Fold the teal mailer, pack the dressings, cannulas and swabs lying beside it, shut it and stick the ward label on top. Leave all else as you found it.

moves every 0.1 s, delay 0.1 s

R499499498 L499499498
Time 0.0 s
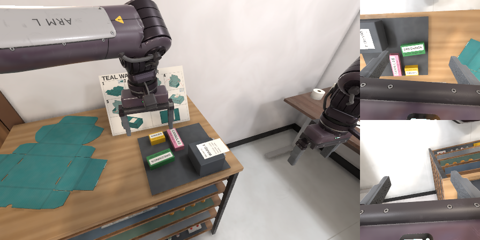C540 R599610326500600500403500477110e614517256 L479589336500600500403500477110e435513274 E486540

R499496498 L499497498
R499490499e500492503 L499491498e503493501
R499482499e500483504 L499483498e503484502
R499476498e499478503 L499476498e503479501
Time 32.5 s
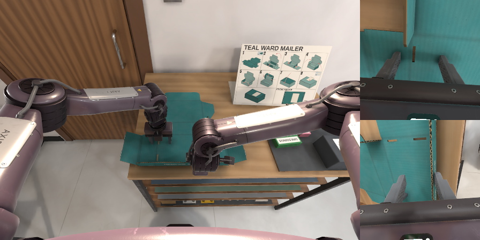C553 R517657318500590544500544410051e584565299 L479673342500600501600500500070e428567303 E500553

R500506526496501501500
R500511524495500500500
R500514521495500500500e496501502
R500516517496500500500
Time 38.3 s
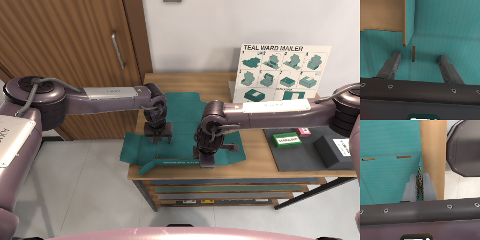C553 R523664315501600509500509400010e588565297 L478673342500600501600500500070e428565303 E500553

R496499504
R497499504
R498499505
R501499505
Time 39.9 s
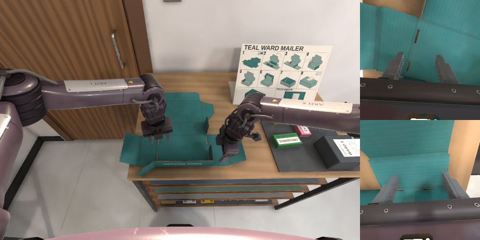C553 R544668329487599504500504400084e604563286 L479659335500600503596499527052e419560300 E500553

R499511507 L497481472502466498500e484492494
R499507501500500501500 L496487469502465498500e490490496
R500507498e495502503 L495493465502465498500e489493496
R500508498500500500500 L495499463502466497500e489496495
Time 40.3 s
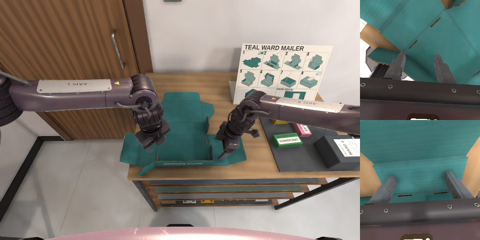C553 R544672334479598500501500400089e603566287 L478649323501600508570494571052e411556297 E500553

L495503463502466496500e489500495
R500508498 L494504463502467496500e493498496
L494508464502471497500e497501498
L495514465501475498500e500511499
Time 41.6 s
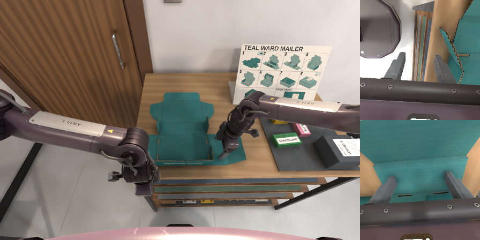C553 R544673335479598500501500400089e602566289 L473664294500599514499486599052e407564295 E500553

L501500502
hold
hold
hold
L490500505
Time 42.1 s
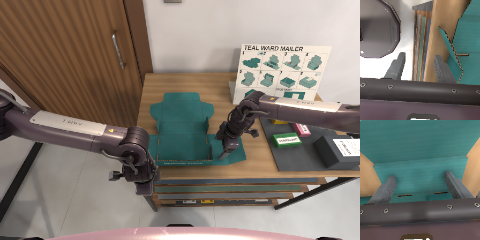C553 R544673335479598500501500400089e602566289 L474664295500599514499486599052e407564295 E500553

L480500511
L480500518
L485500523
L491500524
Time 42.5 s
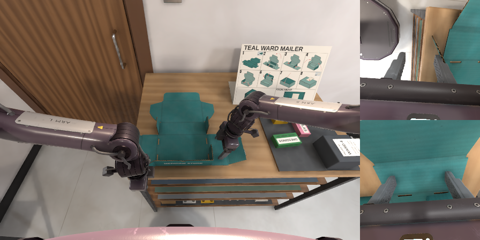C553 R544673335479598500501500400089e602566289 L467664299500599514499486599052e401562291 E500553

L497499523
L504499522e509495507
L510500522500500500495
L518500520
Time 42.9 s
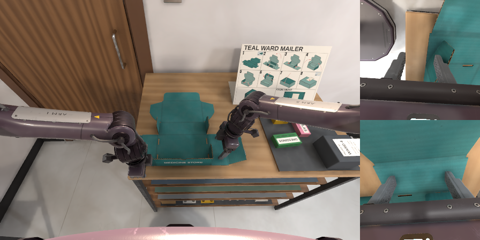C553 R544673335480598500501500400089e602566289 L466664310500599514500486599051e401560291 E500553

L523499517501500500490
L526499511
L528499505500500500479
L530500498498500500500
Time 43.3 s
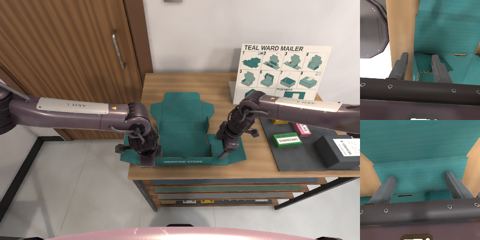C553 R544673335479598500500500400089e602566289 L475663317500599514500486599041e410561297 E500553

L530500495497500500480
L518500496498500500500
L507500499
L504500501
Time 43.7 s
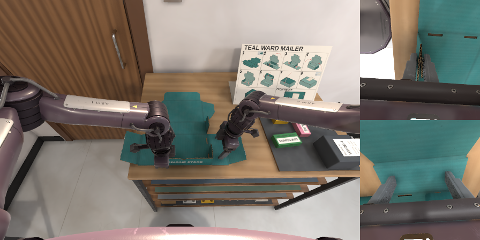C553 R544673335479598500500500400089e602566289 L485664316499599510499490599010e419563301 E500553

hold
L504499502501500499497
L504499502501500499534
hold
L503500503
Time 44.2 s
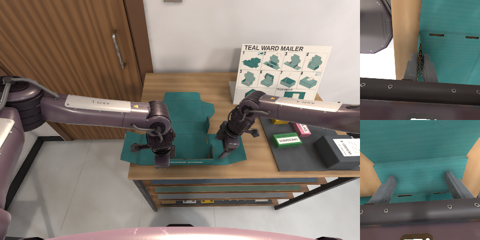C553 R544673335480598500500500400089e602566289 L485664315499600510499490600009e420564301 E500553

L502500504
L498500504
L493500502
L489500502
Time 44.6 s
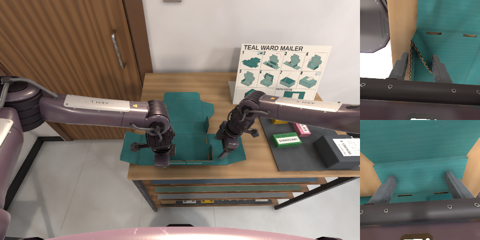C553 R543673335479598500500500400089e602566289 L485663317500599511499489599044e419563300 E500553

L483500501502500500500e488494496
L477500500503500500500
L471500499502500500500
R500505498500499500460 L470496501501500499534
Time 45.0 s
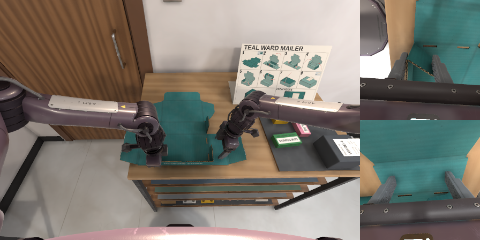C553 R544673335479598500500500400089e602566289 L477663317500599514499486599043e413561298 E500553

R499489503501497499460 L484479505499500495500
R499471509502494498460 L504464509498500491500
R498466513505486496500 L526467516497501489500
R499474513507479493460 L541481520495501488500e518498511
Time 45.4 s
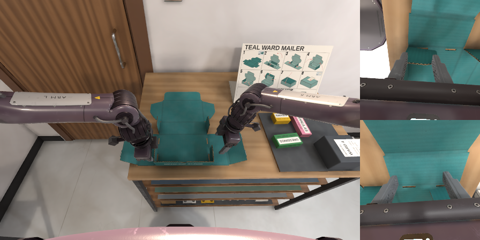C554 R544667336481598501505501400081e603563288 L472655319507599513498487599043e402557291 E500553

R498481514509474491460 L551496520494501487500e526505515
R498485516510471490460 L555506519495501486500
R497487516511470490460 L556513515496501484500
R496487516511470490460 L556518510497501483500
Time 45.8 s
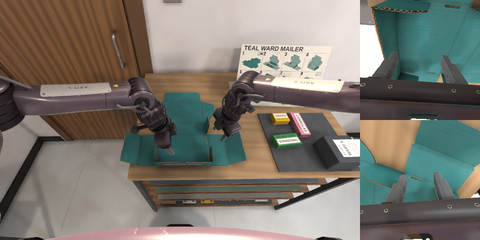C554 R542658344493599510548512413043e597555292 L496653329529596503498497600078e411560296 E500553

R495486516510470490465e486486508 L551525507499501483500
R495488518510470491500e486484507 L545530505500501483500
R492491522509470492500e485489507 L532533502500500486500e518530498
R489494526508469493500e483493508 L520532500500499491500
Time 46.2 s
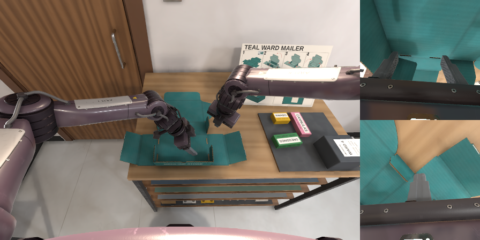C553 R540652353499597524584514447000e592548295 L518664333552585500500500600078e421572298 E500553

R488498529507469494500 L509523499501500495500
R487500529507470495500e484505508 L502513498501500498500
R488507528506476496500e484514508 L499507499
R491518525504483497500e482520508 L498508498
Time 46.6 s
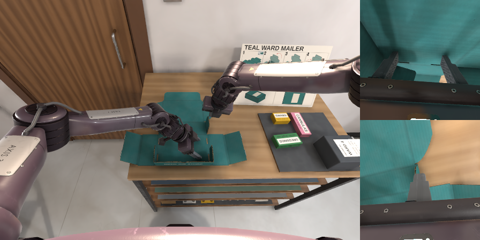C553 R535652366495594532599509491000e586546298 L522672333558582500500500600078e425580297 E500553

R494526520502491498500 L498509498
R497529514
R499519506
R501506501
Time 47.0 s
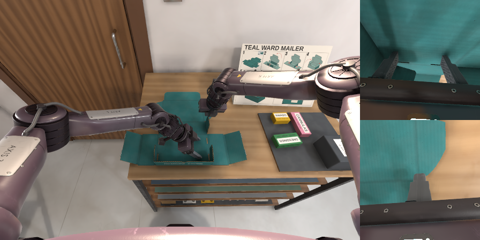C553 R533661374493594534600506503000e578555302 L522672333559581500500500600078e425580297 E500553

hold
hold
hold
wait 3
R501500499
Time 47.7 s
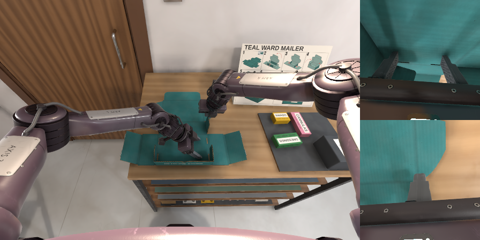C553 R533663375493594534600506502000e578556302 L522672333559581500500500600078e425580298 E500553

hold
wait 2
R500499495500499501500
R500497491
R500492488501500500500
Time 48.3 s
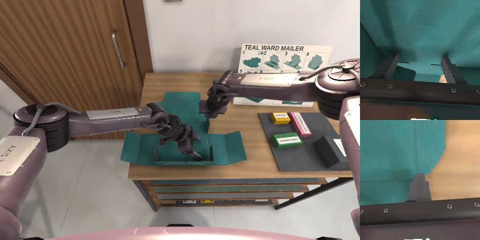C553 R533663373492594534600507503000e579556302 L522672333559581500500500600078e425580297 E500553

R501488485502500500500
R501486482502499500500
R501486479502500500500
R500488477502500500500
